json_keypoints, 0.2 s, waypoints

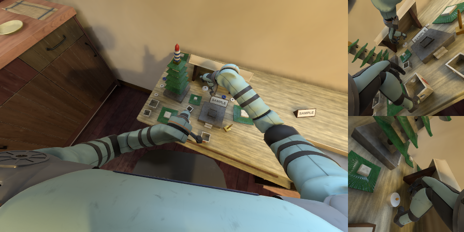R 587 -106 41, 18 -17 -97, 70 71 0, 28, tips 13 12 91, 13 67 91, 5 37 62. L 330 -4 61, 0 0 -100, -99 11 0, 43, tips 13 -1 100, 13 -77 101, 5 -37 62. Base. Head 8 58. Camera 126 9 581, 41 8 -91, 14 -99 -2
{"right": {"points": [565.4, -85.3, 157.4, 569.8, -123.1, 41.1, 603.3, -89.0, 41.1], "thumb": [13.2, 11.6, 90.8], "index": [13.0, 67.1, 91.2], "middle": [5.3, 36.7, 62.1]}, "left": {"points": [330.1, -3.6, 181.4, 298.8, -0.3, 61.4, 361.6, -7.5, 61.5], "thumb": [12.9, -1.2, 100.1], "index": [12.8, -77.2, 100.7], "middle": [5.3, -36.7, 62.5]}, "base": [0.0, 0.0, 0.000], "head": [0.142, 1.011]}

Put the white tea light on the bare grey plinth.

{"right": {"points": [566.9, -84.1, 136.2, 571.1, -121.9, 19.9, 604.9, -87.6, 20.0], "thumb": [13.1, 11.3, 91.0], "index": [13.4, 67.5, 91.8], "middle": [5.3, 35.8, 61.5]}, "left": {"points": [330.6, -2.9, 182.2, 299.2, 0.4, 62.2, 362.1, -6.8, 62.3], "thumb": [13.0, -1.1, 100.0], "index": [12.7, -77.4, 100.6]}, "base": [0.2, -0.2, 0.000]}
